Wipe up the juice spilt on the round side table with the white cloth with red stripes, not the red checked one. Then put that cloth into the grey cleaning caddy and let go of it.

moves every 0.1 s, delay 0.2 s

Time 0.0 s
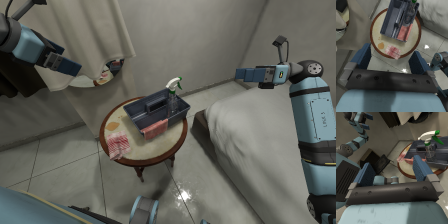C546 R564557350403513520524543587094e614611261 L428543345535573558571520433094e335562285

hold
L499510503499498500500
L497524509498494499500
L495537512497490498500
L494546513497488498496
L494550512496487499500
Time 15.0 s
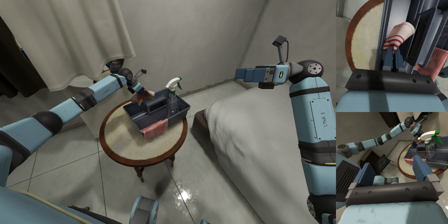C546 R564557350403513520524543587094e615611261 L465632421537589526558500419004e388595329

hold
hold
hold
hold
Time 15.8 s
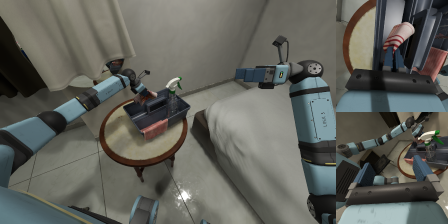C546 R564557350403513520524543587094e615611261 L466632421537589526557500418004e389595329

hold
hold
hold
hold
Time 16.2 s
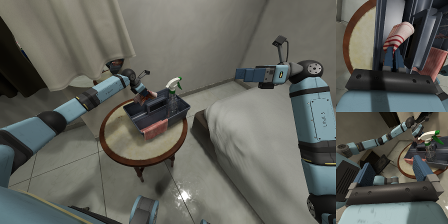C546 R564557350403513520524543587094e615611261 L466632421537589526557500418004e389595329

hold
hold
hold
hold
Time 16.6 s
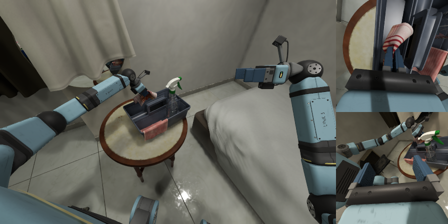C546 R564557350403513520524543587094e614611261 L466632421537589526557500418004e389595329

hold
hold
hold
hold
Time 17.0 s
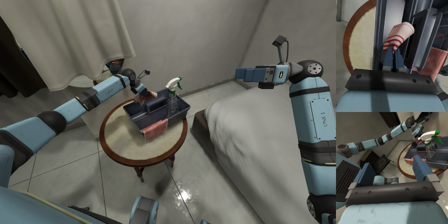C546 R564557350403513520524543587094e614611261 L466632421537589526557500418004e389595329

hold
hold
hold
hold
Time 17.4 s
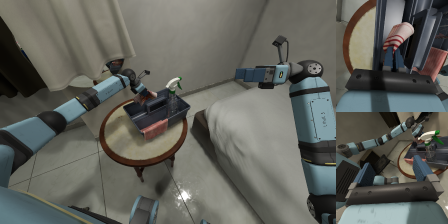C546 R564557350403513520524543587094e614611261 L466632421537589526557500418004e389595329

hold
hold
hold
L502515502499500500500
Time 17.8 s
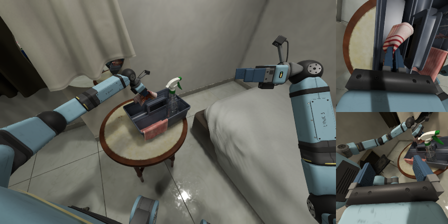C546 R564557350403513520524543587094e614611261 L466632421537589526557500418004e389595329

L504530503498500501500
L505537504499500502500
L504535503499500502500
L503531501
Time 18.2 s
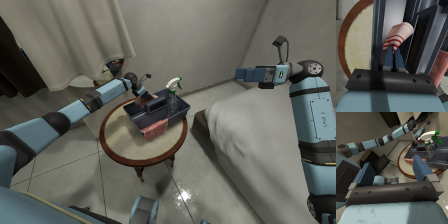C546 R564557350403513520524543587094e615611261 L468643422536590524557500418004e393598329

L502528501
L500525501
L500522500
L500513500
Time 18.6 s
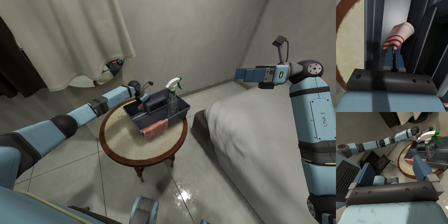C546 R564557350403513520524543587094e615611261 L469655423535591523557499418004e398602329

hold
hold
hold
hold
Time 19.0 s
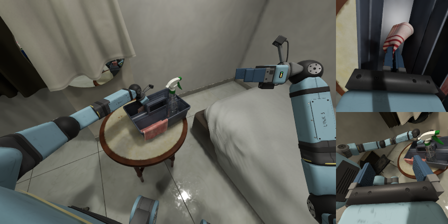C546 R564557350403513520524543587094e615611261 L469659423535591524557500418004e399602329

hold
hold
L501499500
hold
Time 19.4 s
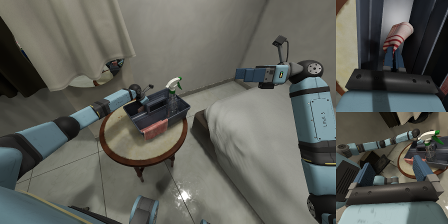C546 R564557350403513520524543587094e615611261 L469659423535591524557500418004e399602329

hold
hold
hold
hold
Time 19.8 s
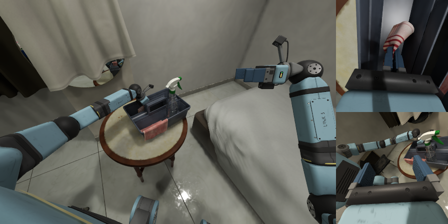C546 R564557350403513520524543587094e615611261 L469659423535591524557500418004e399602329

hold
L500500500500500500523
hold
L500499500500500500537
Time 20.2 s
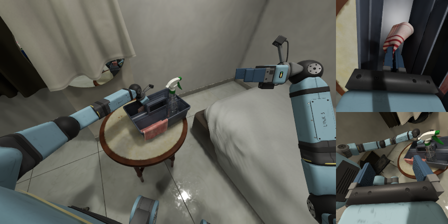C546 R564557350403513520524543587094e615611261 L469659423535591524557500418010e399602329

hold
L500498500
hold
L500496500
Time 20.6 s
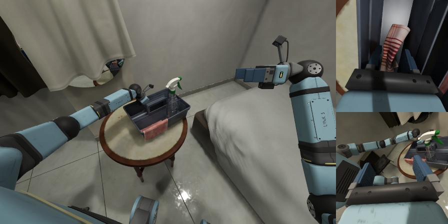C546 R564557350403513520524543587094e615611261 L469658423535591524557500418047e399602329

L500486500
L500474500
L499465500e492492502
L499460500500500500506
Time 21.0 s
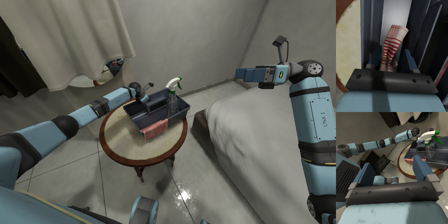C546 R564557350403513520524543587094e615611261 L469652423535591524557500418047e397600329

L496459498
L491460496501500499533
L484462494502500497500
L477465492503500495521
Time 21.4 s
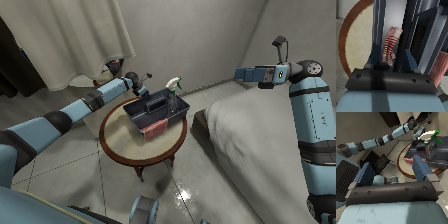C546 R564557350403513520524543587094e614611261 L467634422535590525557500418073e391596330

L478472492503500496500
L483480493502500497500
L492491496
L497498500500500499500
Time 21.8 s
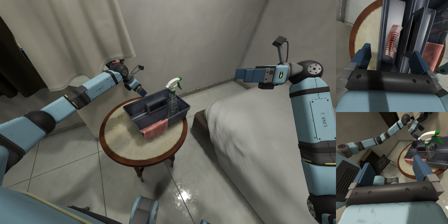C546 R564557350403513520524543587094e615611261 L458622419540587528557500418094e380592326

hold
L500500500
hold
hold
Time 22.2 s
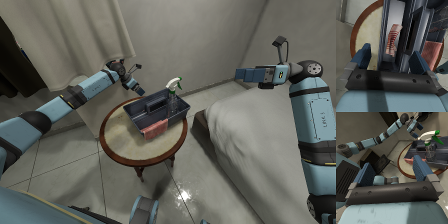C546 R564557350403513520524543587094e614611261 L457621418541587528557500418094e379592326

hold
hold
hold
hold
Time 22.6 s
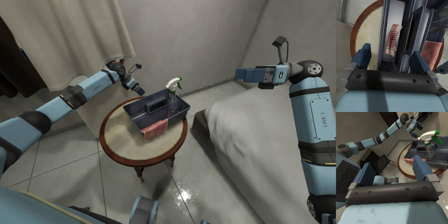C546 R564557350403513520524543587094e615611261 L457621418541587528557500418094e379592326

hold
hold
hold
hold
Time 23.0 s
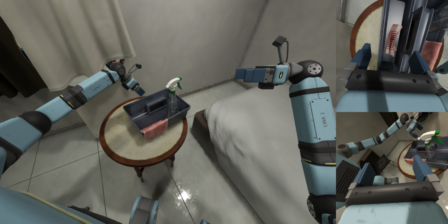C546 R564557350403513520524543587094e615611261 L457621418541587528557500418094e379592326

hold
hold
hold
hold
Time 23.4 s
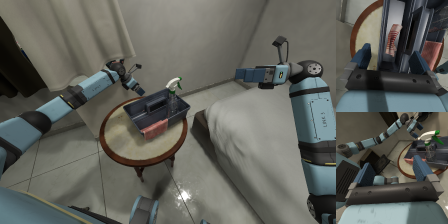C546 R564557350403513520524543587094e615611261 L457621418541587528557500418094e379592326

done
